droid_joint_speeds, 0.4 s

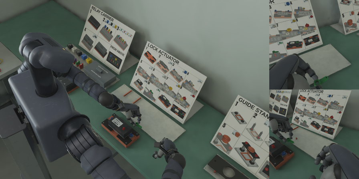R joints 22 69 -50 109 106 -36 -10, 408 -210 122, -29 51 -81, 87 50 0, 15, tips 17 26 106, 17 68 108, 6 43 74, -10 40 66, -22 39 59. L joints 39 33 -80 118 7 -66 102, 433 -10 97, 3 -47 -88, -100 -8 1, 4, tips 16 -32 124, 16 -59 126, 6 -44 64, -10 -42 57, -22 -41 52. Torso joints 847. Camera -113 -804 1388, 38 56 -73, 82 -57 -1

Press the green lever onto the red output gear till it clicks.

[0.00, 0.00, 0.00, -0.01, 0.01, -0.01, -0.01, 0.85, 0.000, 0.000, 0.000, 0.000, 0.000, 0.000, 0.000, 0.000, 0.000, 0.000, 0.000, 0.000, 0.000, 0.000, 0.000, -0.13, 0.33, -0.10, 0.41, -0.12, 0.09, -0.04, 1.00, 0.000, -0.003, -0.003, 0.000, 0.003, -0.003, 0.000, -0.003, -0.002, 0.000, 0.000, 0.000, 0.000, 0.000, 0.000, -0.001]
